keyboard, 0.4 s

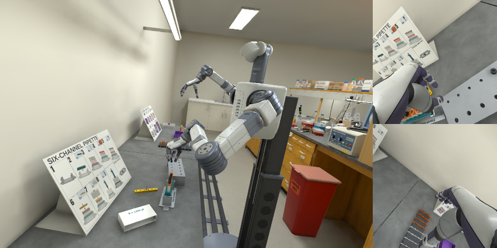R 36 103 1436, 0 100 0, -100 0 -2, 96, tips 15 -12 123, 21 106 124, 4 106 125, -13 107 122, -28 104 102. L -28 427 984, 0 100 0, 100 0 7, 10, tips 15 -29 124, 15 -65 125, 7 -42 71, -10 -41 64, -22 -41 58. Base. Camera 565, 3 22 98, 99 -12 0

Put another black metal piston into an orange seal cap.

L> a4 f14 w92 middle 0 0 1 ring 0 1 1 little 1 1 1
